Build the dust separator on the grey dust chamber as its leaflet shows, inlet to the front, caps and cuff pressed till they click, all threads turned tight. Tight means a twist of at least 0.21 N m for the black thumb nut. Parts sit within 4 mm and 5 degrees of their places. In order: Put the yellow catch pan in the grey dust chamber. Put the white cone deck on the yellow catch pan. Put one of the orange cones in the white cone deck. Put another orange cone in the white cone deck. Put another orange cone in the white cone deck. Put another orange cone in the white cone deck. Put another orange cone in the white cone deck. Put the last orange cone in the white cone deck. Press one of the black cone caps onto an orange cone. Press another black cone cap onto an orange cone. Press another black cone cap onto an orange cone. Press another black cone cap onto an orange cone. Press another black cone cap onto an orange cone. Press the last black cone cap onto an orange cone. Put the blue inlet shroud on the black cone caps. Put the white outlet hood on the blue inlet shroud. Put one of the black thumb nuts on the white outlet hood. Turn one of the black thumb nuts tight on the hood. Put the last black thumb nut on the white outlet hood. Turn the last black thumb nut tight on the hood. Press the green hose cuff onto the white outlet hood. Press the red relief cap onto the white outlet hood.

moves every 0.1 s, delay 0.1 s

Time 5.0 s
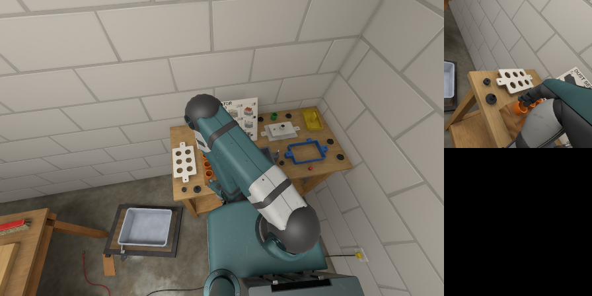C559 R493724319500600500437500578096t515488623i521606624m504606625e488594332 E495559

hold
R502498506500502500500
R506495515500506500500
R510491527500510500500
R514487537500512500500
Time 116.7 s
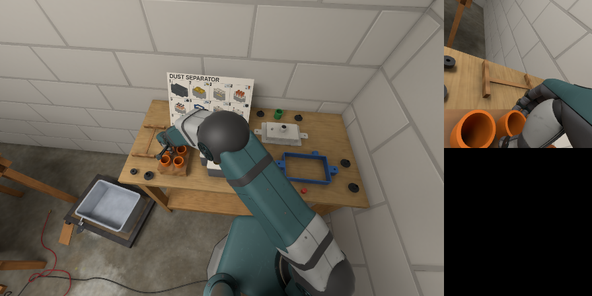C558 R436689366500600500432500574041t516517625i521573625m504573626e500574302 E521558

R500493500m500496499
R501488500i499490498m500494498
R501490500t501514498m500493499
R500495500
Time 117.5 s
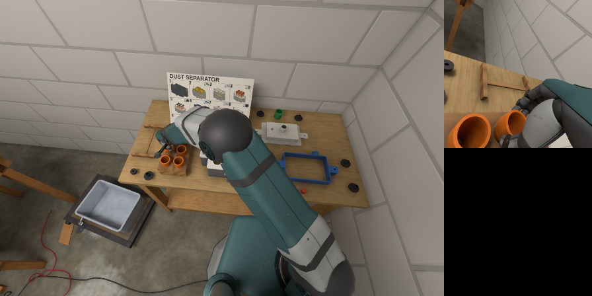C558 R436686366500600500432500574038t516520625i521572625m504574625e501572301 E521558

R500476500
R501462499
R504453499500500500500
R512448497500501500500
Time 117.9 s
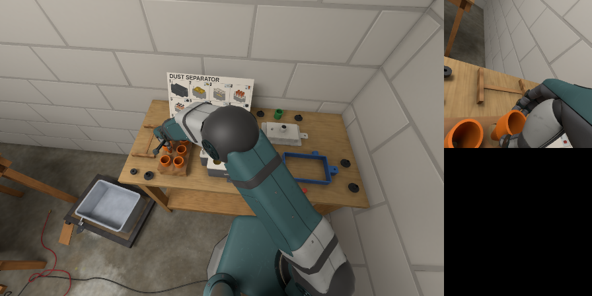C558 R436677366500600500432500573038t516520625i521572625m504574625e504567298 E521558

R521449494499502500500
R533456491499503500500
R543466489500504500500
R550477487500506500500
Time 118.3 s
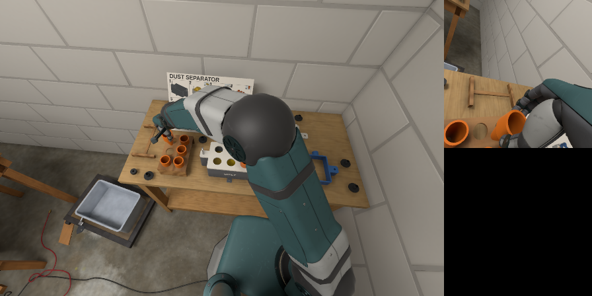C558 R444656364500600500434499575038t516520625i521572625m504574625e513553290 E521558

R555486486499507499500
R557494486499507499500
R558499486499508499500
R558502486499508499500
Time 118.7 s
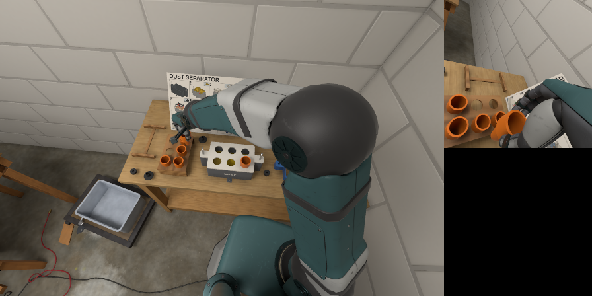C558 R465649358499600501441499581038t516520625i521572625m504574625e526542280 E521558

R558504486500509499500
R558507486500509499500
R558512487500510499500
R554522488499510499500
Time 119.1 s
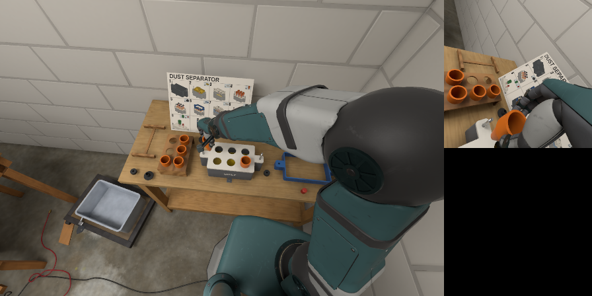C558 R488651351500600501452499588038t516520625i521572625m504574625e536537272 E521558

R548531490499510499500
R533538493500507499500
R519541497
R509541499500501499500
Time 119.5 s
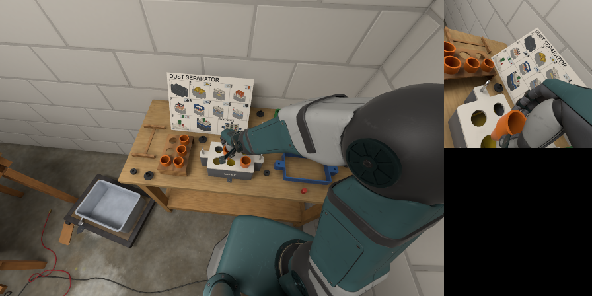C558 R506662347500600500463500593038t516520625i521572625m504574625e539537275 E521558

R504538500
R502531500
R501522500t500511498i500493499m500496499
R501512500t500504500i500498500m500499500
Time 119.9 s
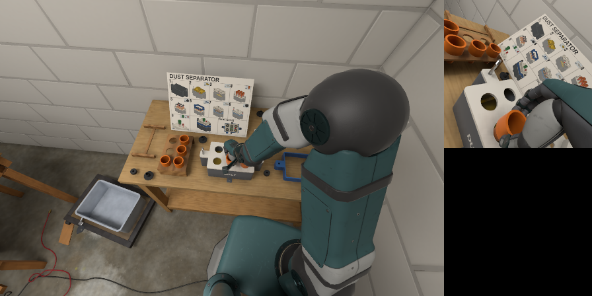C558 R509678346500600500464500593038t516520625i521572625m504574625e535544288 E521558

Rt500499500i500501500m500501500
R500500500t500497500i500503500m500503500
Rt500495500i500505500m500505500
Rt500494500i500507500m500507500
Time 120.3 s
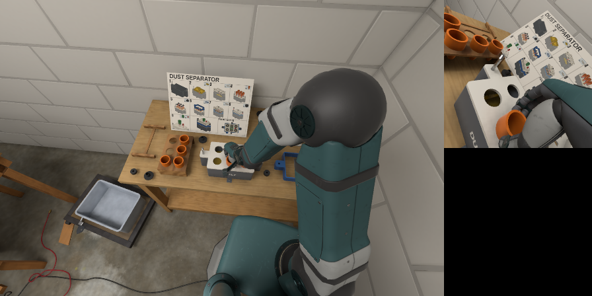C558 R509681346500600500464500593042t516518625i521574625m504575625e534546291 E521558

Rt500496500m500504500
Ri500503500
hold
hold
R500490500t500495500i500506500m500505500
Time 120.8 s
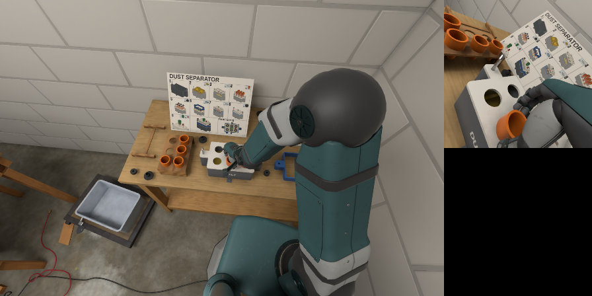C558 R509681346500600500464500593053t515513625i521580625m504581625e534546291 E521558

R498479501t500493500i500507500m500507500
R489472506500498500500
R479472513500496500500i500503500
R471478517501491497500
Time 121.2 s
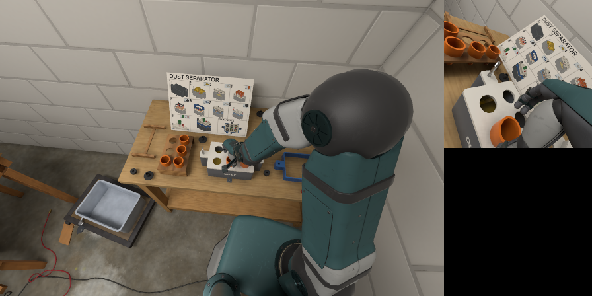C558 R507674348500600500463500593064t515507625i521586625m504587625e535542286 E521558

R468486517503486495500
R465492518504484494500
R462494520504484494500
R458495522504483494500
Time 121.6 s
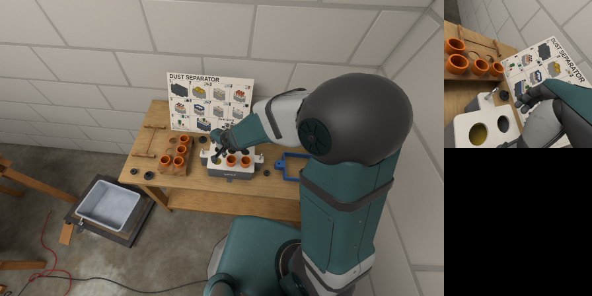C558 R495667355506600504448500585066t515506625i521587626m504588625e532543285 E521558

R455496523505483494500
R454498523506484495500
R454500523507484495500
R456503522507484495500
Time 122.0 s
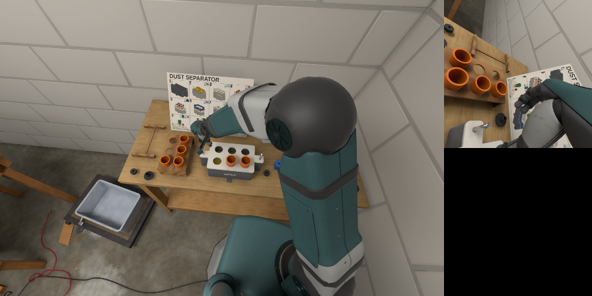C558 R477665365513598513429501570066t515506625i521587626m504588625e524548290 E521558

R460506520508485495500
R463512518507487496500
R466518517506490497500
R474526514504494499500
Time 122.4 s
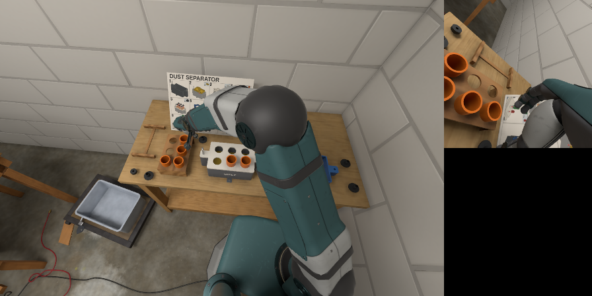C558 R461668375517595525416501554067t515506625i521588626m504588625e516556296 E521558

R482531509502497500500
R491528504
R497521500
R500511499
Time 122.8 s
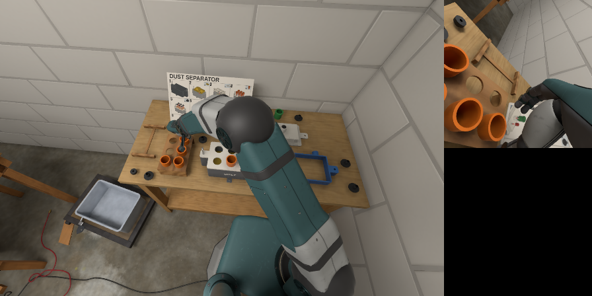C558 R453679379517594529412501548067t515506625i521588626m504588625e509567302 E521558

hold
hold
hold
R500507500t500504500i500495500m500495500
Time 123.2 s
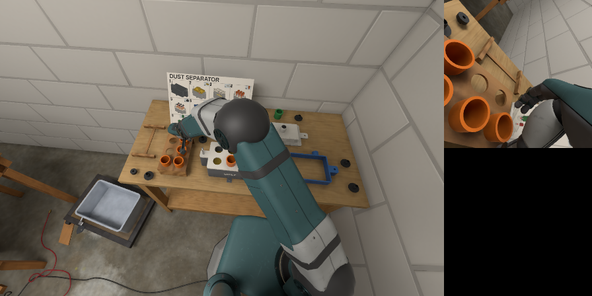C558 R452682379516594530412500548067t515506625i521588626m504588625e508568303 E521558

R501515500
R501518500t500504500m500495500
R501514500t500499500i499500500m500499500
R500508499t500504500i500497500m500498500
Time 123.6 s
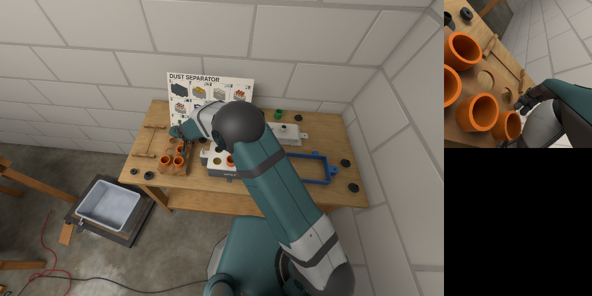C558 R453688379516594529412500548058t516510625i521583626m504583625e507571305 E521558

Rt500502500i500499500m500499500
Rt500504500i500497500m500498500
Rt500503500i500496500m500495500
Rt500504500i500495500m500495500
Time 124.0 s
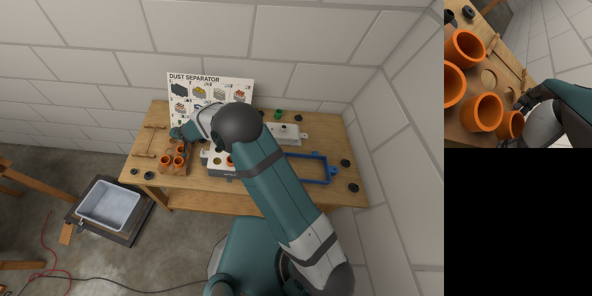C558 R453689379516594530412500548054t516512625i521581626m504581626e506573306 E521558

Rt500504500i500495500m500495500
Rt499504500i500495500m500495500
Rt499504500i500495500m500495500
Rt500504500i500494500m500495500
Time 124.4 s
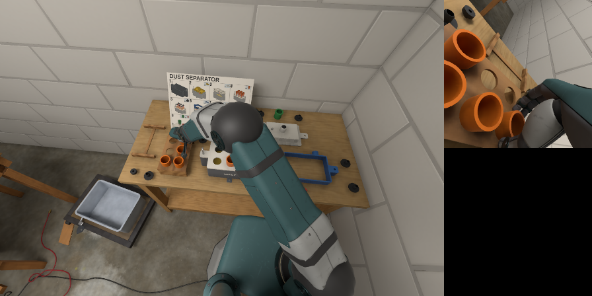C558 R453689379516594530412500548044t515516625i521575626m504575626e506573306 E521558

Rt500500499i500494500m500499500
Rt500504499i500498499m500499499
Rt501510499i500495499m500497499
Rt501516498i500492498m500495499
R501498500t501516497
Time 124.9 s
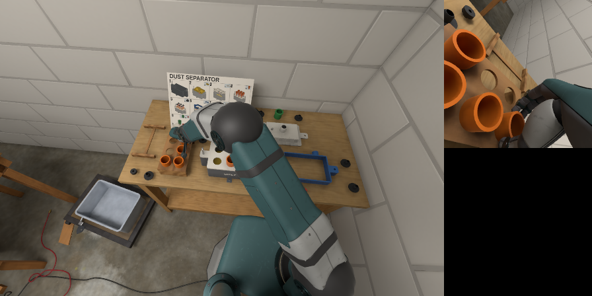C558 R453689379516594530412500548041t515517624i521572625m504573625e506573306 E521558

R500493500t501516497i499490498m500493498
R500488500i499489498
R500490500
hold
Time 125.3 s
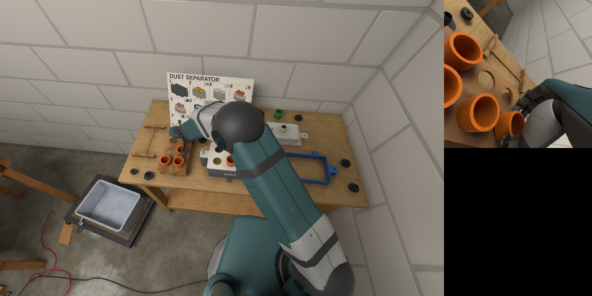C558 R453687379516594530412500548039t515519624i521572625m504573625e507571305 E521558

hold
hold
R500488500
R501476499
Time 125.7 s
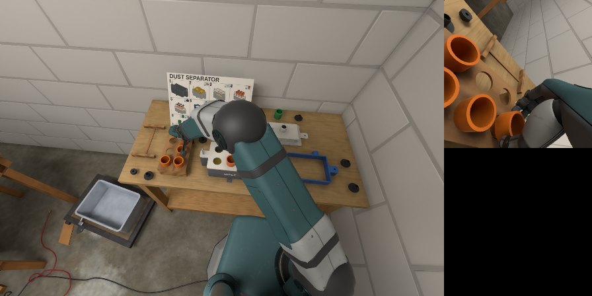C558 R453685379516594529412500548039t515518624i521572626m504573625e507570304 E521558

R505464498500501500500
R512459497
R528462493500503500500
R542470489500505500500
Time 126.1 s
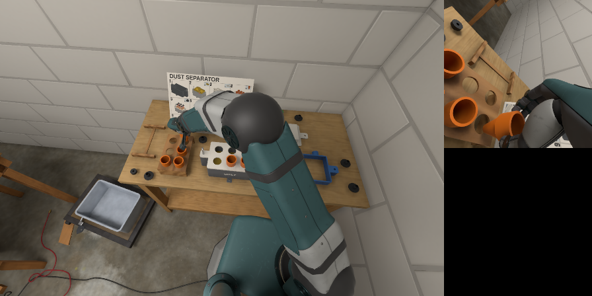C558 R456670378517594530413500549039t515518624i521572626m504573625e512562300 E521558

R551479487499507500500
R554485487499507500500
R556490487499508499500
R557492487500508499500
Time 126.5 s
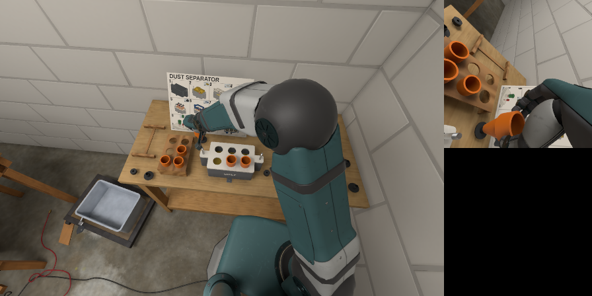C558 R476662372519594528418499557039t515518624i521572626m504573625e523550292 E521558

R557493487500509500500
R557494487500510500500
R558496487499510499500
R559498487499510499500
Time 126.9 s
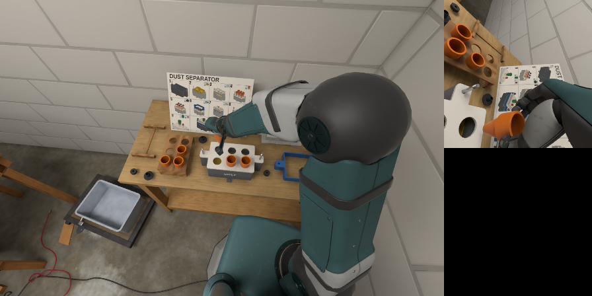C558 R499659366522594525426499568039t515518624i521572626m504573625e533542284 E521558

R558504487499511499500
R555511488500511499500
R542522492500509499500
R526532496
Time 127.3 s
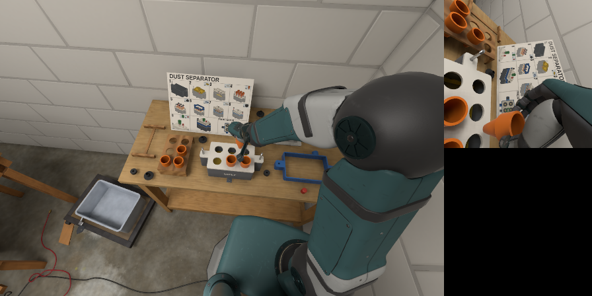C558 R521662360526594522437499578039t515518624i521572626m504573625e541539280 E521558

R513538499500503499500
R506537500
R502530500
R501522499500500500500t500512498i500492498m501495499
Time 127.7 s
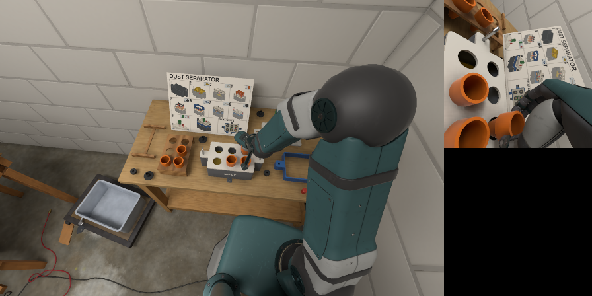C558 R525677360527594520440500580039t515518624i521572626m504573625e540545291 E521558

R500512499t500504500i500497500m500498500
Rt500499500i500501500m500501500
R500500500t500497500i500503500m500503500
Rt500495500i500505500m500505500
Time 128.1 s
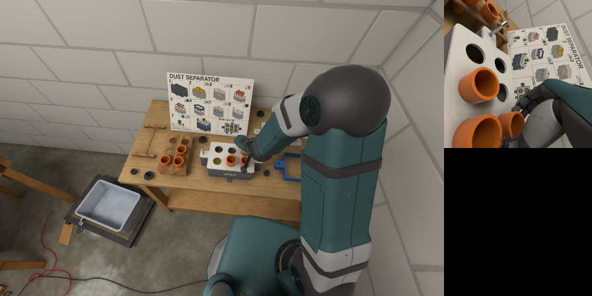C558 R525681360527594520440500580042t515517625i521573626m504574626e539548296 E521558

Rt500494500i500509500m500507500
Rt500497500i500506500m500505500
Rt501500500
hold
